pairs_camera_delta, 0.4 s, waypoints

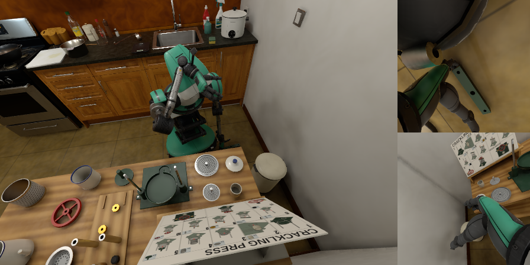R 107 -229 776, 95 16 28, -4 92 -39, 96, tips 15 -12 123, 21 106 124, 4 106 125, -13 107 122, -28 104 102. L 320 142 1791, 78 19 59, 51 -73 -45, 96, tips 15 36 106, 21 -130 107, 3 -130 109, -12 -130 104, -31 -125 83. Base. Camera 1566, -5 -63 -78

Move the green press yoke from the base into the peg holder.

R: position x=+0 y=+0 z=+0 rotation rx=+0.0 ry=+0.1 rz=-0.2 | L: position x=+0 y=-1 z=+0 rotation rx=+0.1 ry=+0.1 rz=-0.2 thumb thumb_x=+0 thumb_y=+0 thumb_z=+0 index index_x=+0 index_y=+0 index_z=+0 middle middle_x=+0 middle_y=+3 middle_z=+2 ring ring_x=+0 ring_y=+0 ring_z=+0 little little_x=+0 little_y=+0 little_z=+0 | base forward=+0 left=+3 turn_left=+0.0
